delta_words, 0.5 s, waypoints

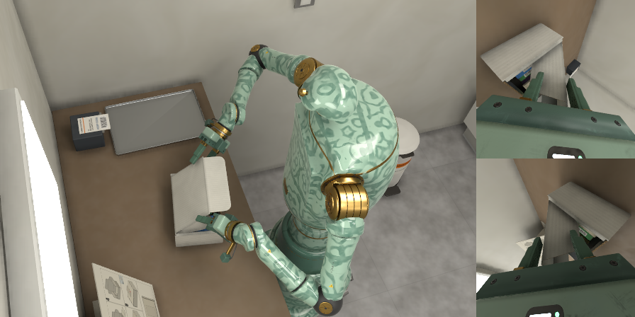R -53 1561 1092, -55 53 -65, 53 82 22, 55. L -23 1559 856, -69 53 49, -58 -81 6, 46. Base. Camera 1705, 4 81 58, 100 -5 0

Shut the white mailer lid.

R right 7 down 27 tipaway 1 ccw 1 tipleft 13 close 1 L right 14 down 22 away 1 tipnear 2 tipleft 11 close 1 B500500500
